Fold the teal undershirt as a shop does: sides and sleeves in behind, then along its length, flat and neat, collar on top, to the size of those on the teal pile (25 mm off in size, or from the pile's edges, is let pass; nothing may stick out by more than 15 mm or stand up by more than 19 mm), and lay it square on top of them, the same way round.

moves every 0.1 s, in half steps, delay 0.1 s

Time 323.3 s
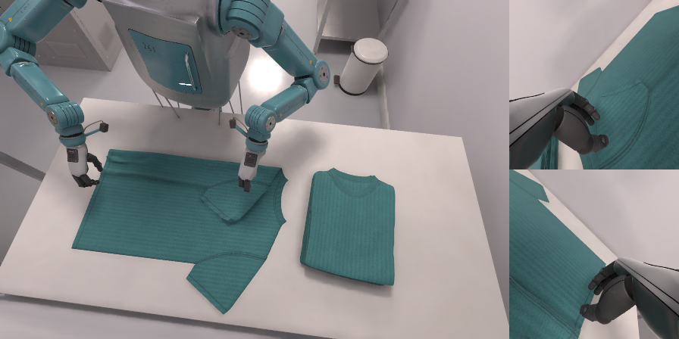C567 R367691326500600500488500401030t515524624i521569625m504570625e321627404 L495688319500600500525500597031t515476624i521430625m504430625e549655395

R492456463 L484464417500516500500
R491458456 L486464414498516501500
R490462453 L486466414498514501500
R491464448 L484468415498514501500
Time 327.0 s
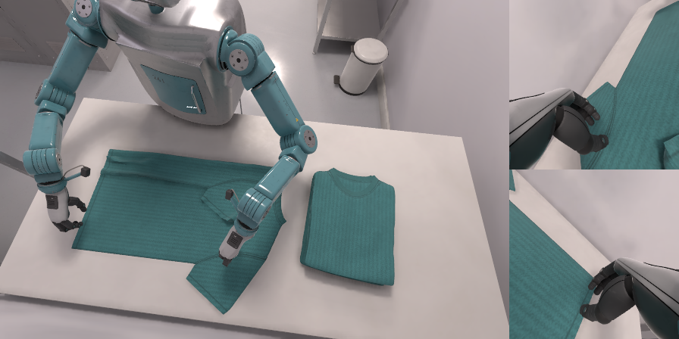C567 R359698293500600500489500401030t515524624i521569625m504570625e336664384 L484698269500600500552500585031t515476624i521430625m504430625e536669347

R499500485t500501500i500499500 L494500477t500499500i500501500m500501500
R497502480t500504500i500498500 L490500465498500501500t500497500i500501500m500501500
R497502478498500501500t500498500i500500501 L488500460t501494499i500503500m500502500
R497504473i500500501 L488502453t501492498i500505499m500503499
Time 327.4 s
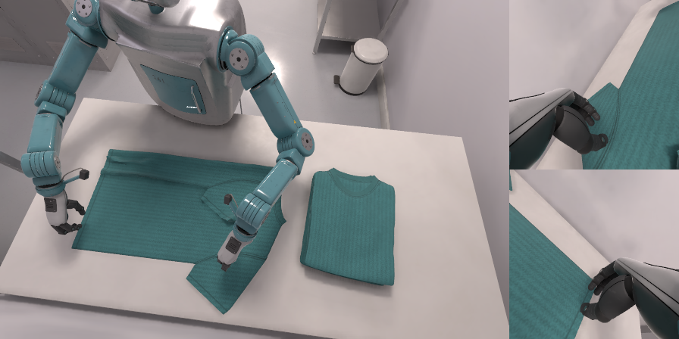C567 R359698290500600500489500401026t515527624i521568625m504569625e338663382 L483698264500600500552500585027t515473624i521432625m504432625e531669342

R497504472i500501500 L488504447t500502500i500499500m500499500
R496506470i500500499 L487504443498500501500
R497508472498500501500 L485504444i500497501
R495508474 L485506444
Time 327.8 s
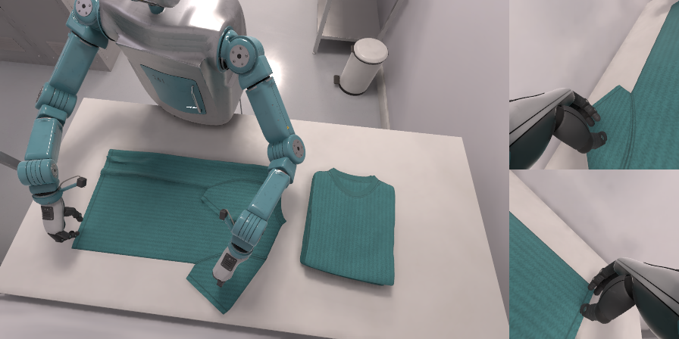C567 R358699284500600500489500401028t515525624i521568625m504569625e342661378 L480699252499600499553501585026t515473624i521432625m504432625e522667334

R495508474 L485506444498500501500
R496510476497500499500 L486508448
R497512480 L488510453496498501500
R497514484498500501500 L490516459
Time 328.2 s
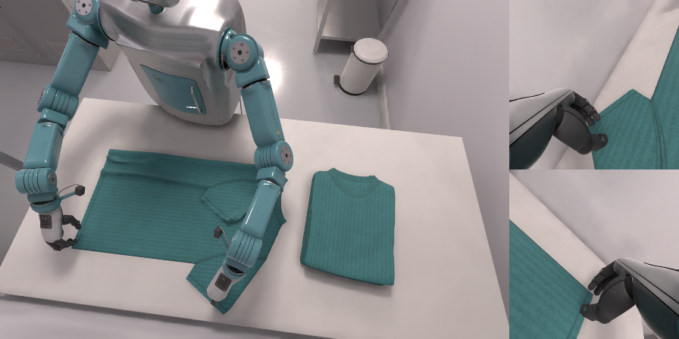C567 R357701279500600498489499401028t515525624i521568625m504569625e345659375 L477700242499600499553501585028t515474624i521432625m504431625e514663329

R497516486 L492520465
R499518490 L494520470
R498514494 L495516479
hold
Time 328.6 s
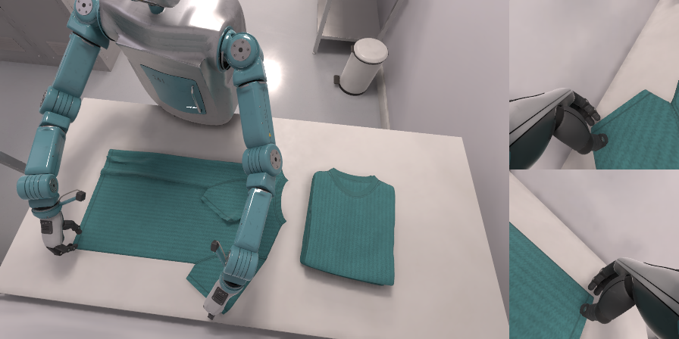C567 R357705276500600498489498401028t515525624i521568625m504569625e348659373 L475705234498600498552502585028t515474624i521432625m504431625e504657323

R499502498 L499502496
hold
hold
R501504502 L499504503500502500500
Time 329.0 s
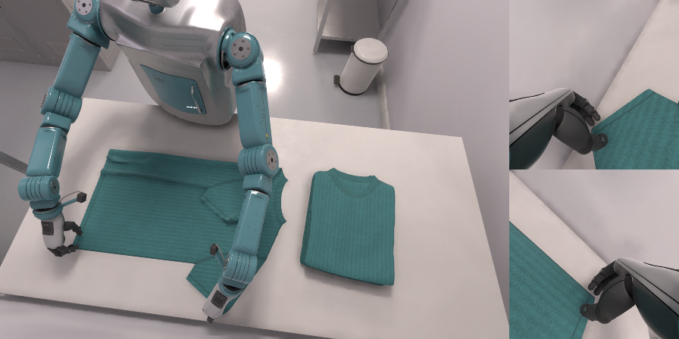C567 R357705276500600498489498401028t515525624i521568625m504569625e348659373 L475705233498600498552503585028t515474624i521432625m504431625e503657323

R501508502 L499508503
R500512500 L499512503502502499500
R500514500 L498514505502502499500
R501514502502500499500 L496514506502504499500
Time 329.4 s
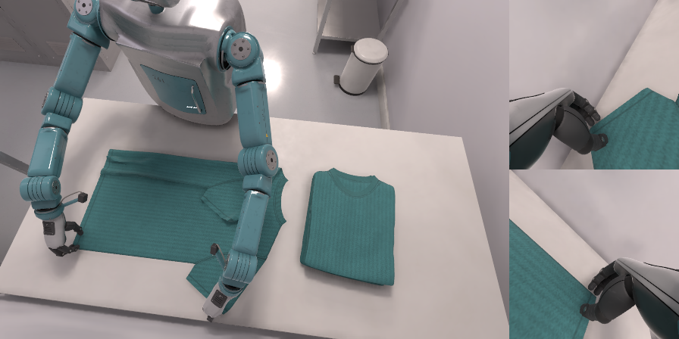C567 R357707276500600498489498401028t515525624i521568625m504569625e349660373 L475707234499600499553502585028t515474624i521432625m504431625e503657323

R501514502 L496516506
R500512500 L497512503500502500500
R500510500 L499510503
L498504501
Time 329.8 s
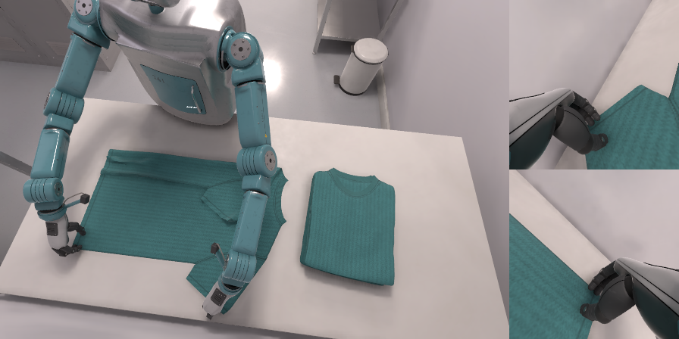C567 R357709276500600498489498401028t515525624i521568625m504569625e349660373 L474710235499600499555501584028t515474624i521432625m504431625e502658324

hold
hold
hold
R499506504t500505500i500496500m500495500 L503502501t500496501i500505500m500505500
R501506508 L504502505
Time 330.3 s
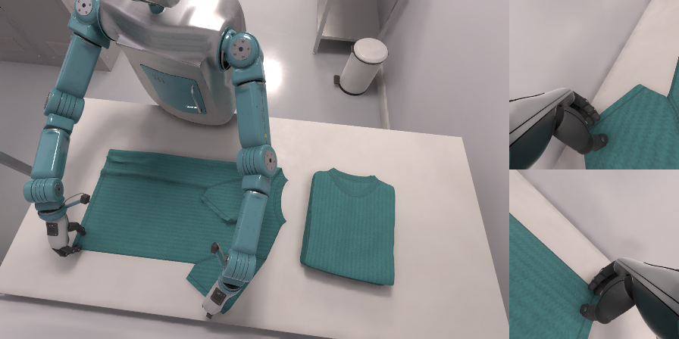C567 R357710276500600499489499401028t515525624i521568625m504569625e349660373 L474710235499600499555501584028t515474624i521432625m504431625e502658324

R501508508m500495500 L504502507i500505500m500505500
R499508509t500504500i500496500m500495500 L504504507t500495500i500505500m500505500
R499508509m500495500 L504504505t500495500i500505500m500505500
R499508509t500503500i500496500m500495500 L504504505t500495500i500506500m500505500
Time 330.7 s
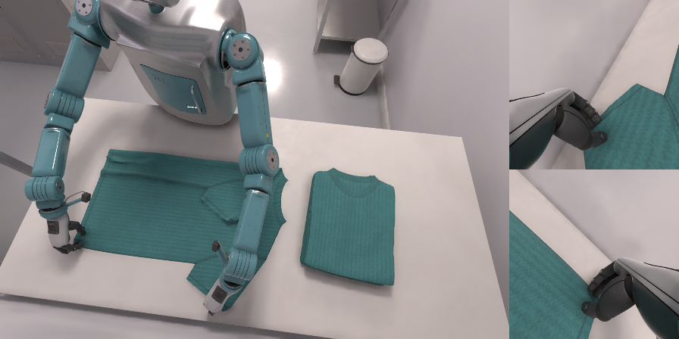C567 R357710277500600498489498401018t515530624i521564625m504563625e348661374 L475710236499600499555502584017t515469625i521438626m504437625e504660325

Rt500502500i500496500m500495500 Lt500495500i500506500m500505500
Rt500502500i500496500m500495500 Lt500495500i500506500m500505500
Rt500502501i500496500m500495500 Lt500494500i500506500m500505500
Rt500502501i500496500m500495500 Lt500494500i500506500m500505500
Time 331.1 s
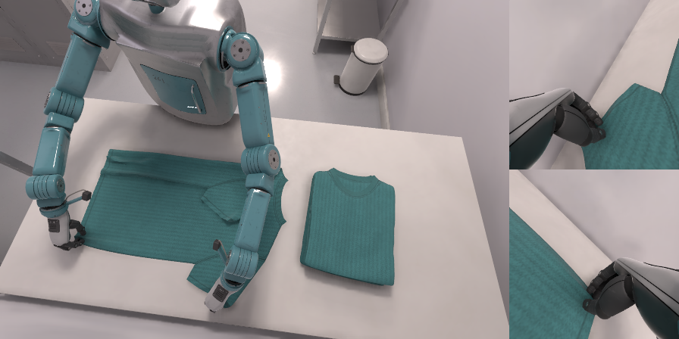C567 R357710278500600498489498401007t515535624i521558625m504556625e347662375 L475710237499600499555502584003t515463625i521445626m504445625e505661326

Rt500503500i500496500m500495500 Lt500493500i500507499m500505500
Rt500505500i500495500m500495500 Lt500492499m500505500
Rt500506500i500495500m500494500 Lt500496499i500504499m500506500
Rt500504500i500495500 Lt501484494i498511496m501505497
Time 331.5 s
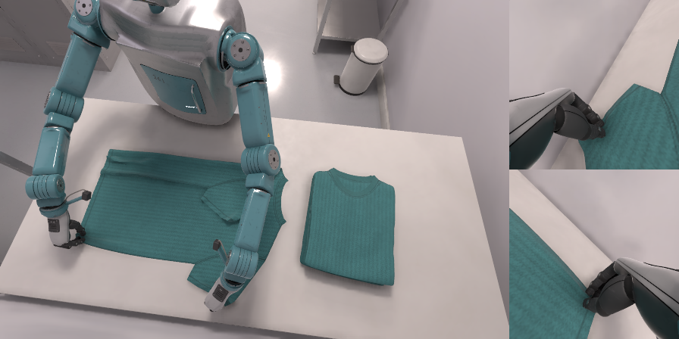C567 R357709278500600498489498401001t515536625i521554626m504551626e347662375 L475710237499600499555502584000t515461626i522448626m504449626e505661325

Rt500501499i500494499 Lt503473489i497518492m501508495
Rt501510497m501496498 Lt504464483i497523488m501510493
Rt502522493i499488495m501492496
Rt503533487i498483492m501489494 Li496522489
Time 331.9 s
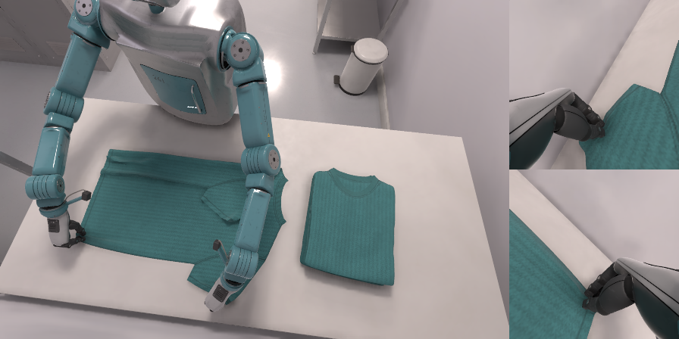C567 R357709278500600498489498401000t515535625i521551626m504549626e347662375 L475710237499600499555502584000t514460626i522450626m503451625e505661325

Rt504536484i497480490m501488493
Lm502509495
hold
R499508503 L501500504
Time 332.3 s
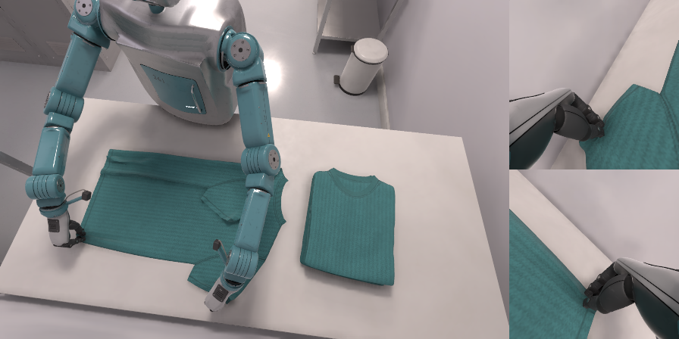C567 R357709278500600498489498401000t515537625i522551626m505549627e347662375 L475710237499600499555502584000t514460625i522450626m503451625e505661325

R498504505 L503492508
R498498507 L501482510500498500500
R498494507500500500500 L502474512
R498488507498500501500 L503470516498496501500
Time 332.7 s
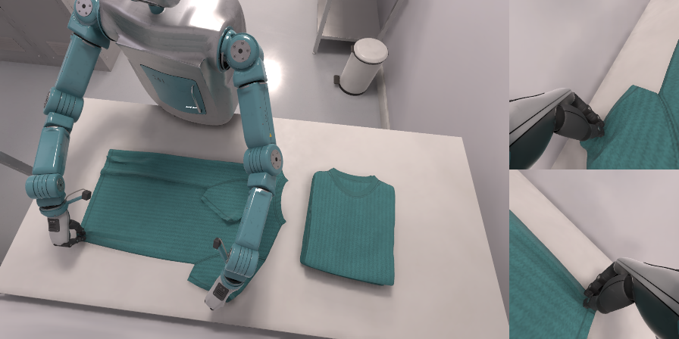C567 R357709279500600498489499401000t514537625i522551626m505549627e347662375 L475708238499600499554502584000t514460625i522450626m504450625e508662327

R498484507 L504466518498496501500
R498484507498500501500 L504468518498496501500
R498484507 L503470514
R500488506 L502476512500498500500
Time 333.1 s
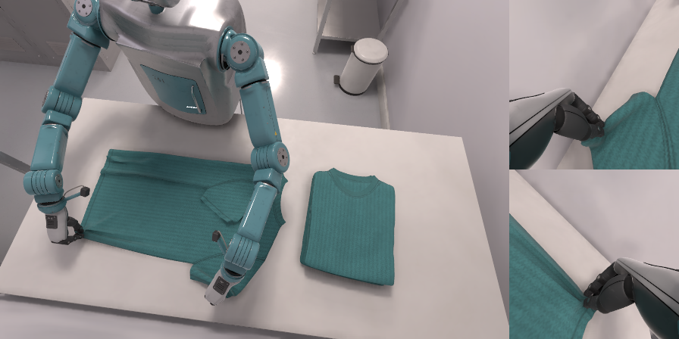C567 R357706281499600497489497401000t514537625i522550626m505549627e344663377 L476701242499600497552503585000t514460625i522450626m504450625e514664330

R501490504 L501480510501498502500
R501494502 L502488506
hold
L500500500
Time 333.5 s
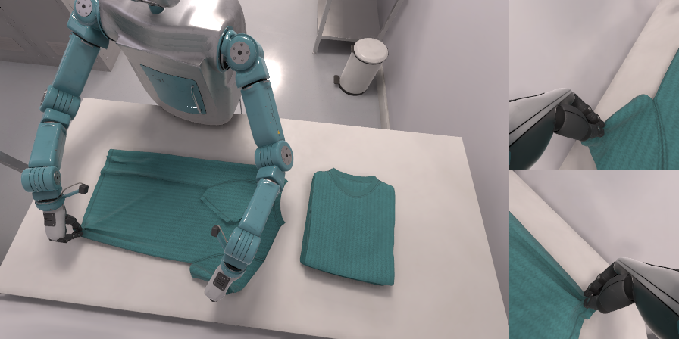C567 R357704281499600497489497401000t514537625i522550626m505549627e343662378 L477697244498600497551504586000t514460625i522450626m504450625e515664330

hold
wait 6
R499498504497500499500 L501492508498498501500
R500496506496500499500 L502484518
R499494511496500501500 L503478528498496501500
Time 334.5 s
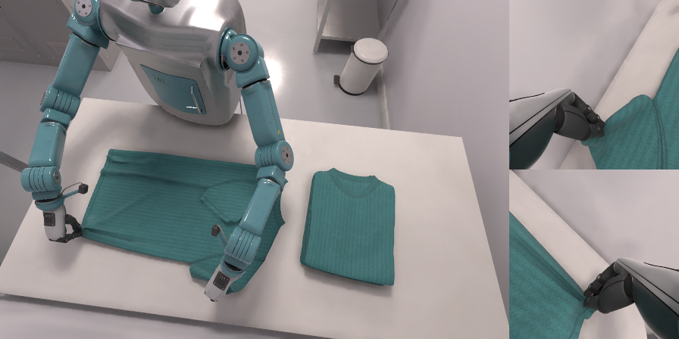C567 R357704282500600496489496401000t514537625i522550626m505549627e342663379 L477696245498600496550504586000t514460625i522450626m504450625e517665331

R499494511496500501500 L503476535498496501500
R500494513494500500500 L505472540498496501500
R501492516494500500500 L505468547497494503500
R502492518494500500500 L505466551497494503500
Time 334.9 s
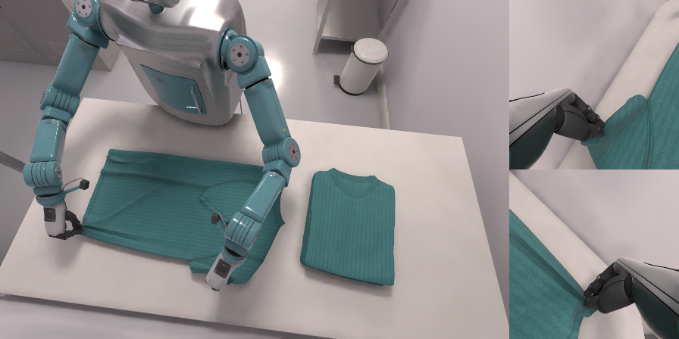C567 R357702284499600492489492401000t514537625i522550626m505549627e340665382 L478690252497600494548506588000t514460625i522450626m504450625e524667336

R501494516492500501500 L505468553497494503500
R499496517492500501500e481506524 L505470553496492501500
R500494519492500501500 L505472553494492502500
R502494518492500501500 L505474551495492504500
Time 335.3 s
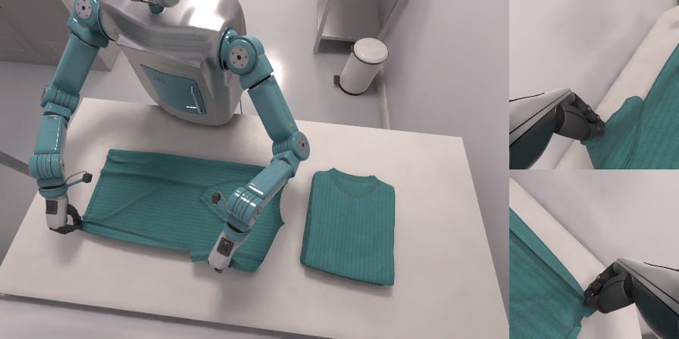C567 R357701288499599486489486402000t514537625i522550626m505549627e336667387 L479683263496599490543511590000t514460625i522450626m504450625e532668342

R502496518492500501500 L502478548495492504500
R501498516492500501500 L502480542494492502500
R501498515494500500500 L502484537496492501500
R501498510494500500500 L502488531497494503500
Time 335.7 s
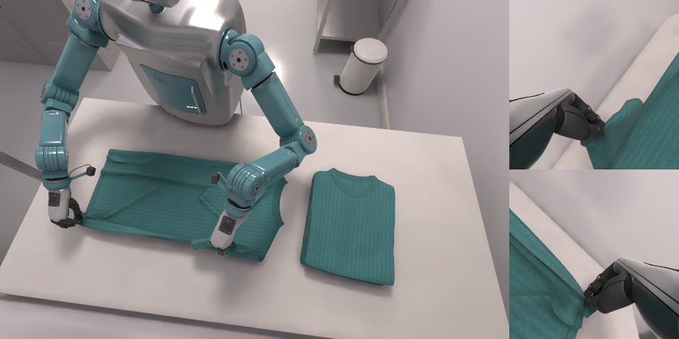C567 R357700291498598480489480403000t514538625i522550626m505549627e334669392 L479678273494599485537516592000t514460625i522450626m504450625e537669347

R503498508 L503492522
R501500504498500501500 L503496514500498500500
hold
hold
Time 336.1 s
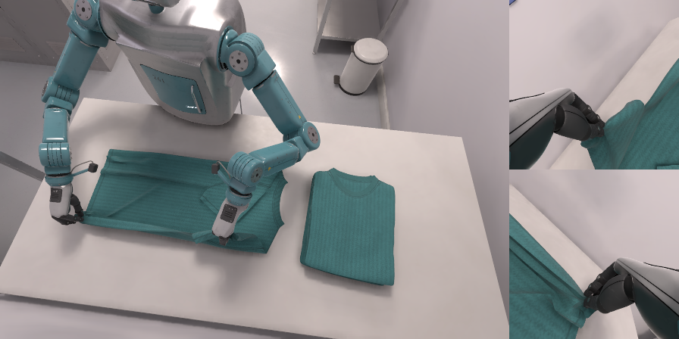C567 R358699292498597477489477403000t514538625i522550626m505549627e333670393 L480677277494598484534517592000t514460625i522450626m504450625e538669349

hold
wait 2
L499502498
R500502500 Le506492504
Re504488505 L500502500e505488509
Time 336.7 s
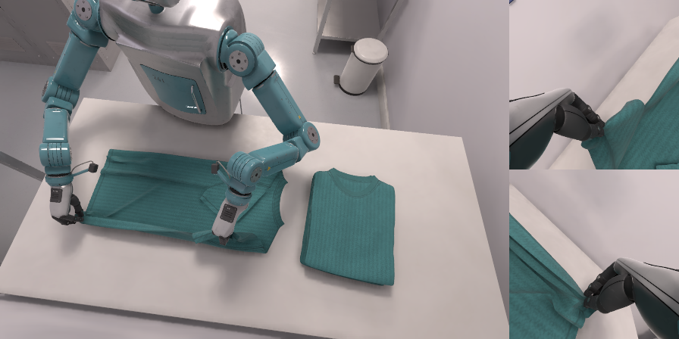C567 R358700292498597478489477403000t514538625i522550626m505549627e333670393 L480677277494599484535517592000t514460625i522450626m504450625e539669349

Re506482506 Le501486515
Re509478508 Le499484515
Re513476508 Le498480518
Re516472509 L498502501e496476520
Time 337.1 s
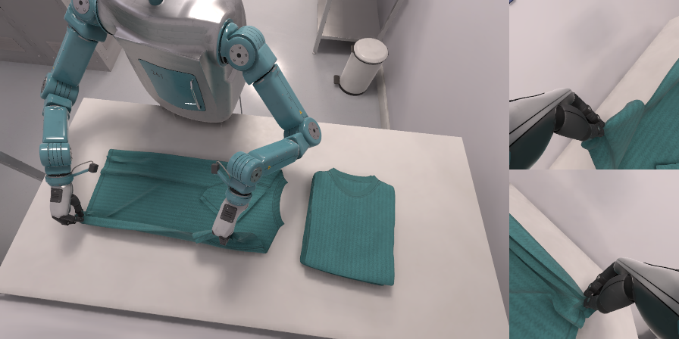C567 R358700292498597478489477403000t514538625i522550626m505549627e335665395 L480677277494599484534517592000t514460625i522450626m504450625e539665352

Re516468509 Le496474520
Re515466507 Le496472520
Re517468507 Le496472520
Re519468506 Le496472520
